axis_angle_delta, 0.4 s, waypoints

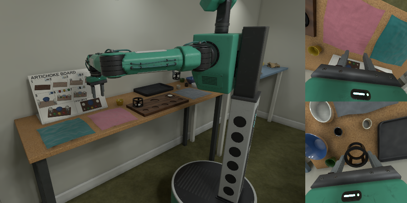R 573 -502 125, 0 -1 -100, 29 96 -1, 72. L 636 395 145, 0 0 -100, 15 99 0, 46. Base. Camera -270 1142 523, 53 -77 -35, -83 -56 -1

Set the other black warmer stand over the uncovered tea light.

right position: -5.1 13.7 1.3; rotation: 0.53 0.66 0.53 0.1; gripper: 6.6
left position: 0.0 0.0 0.0
base: 0.0 0.0 0.0
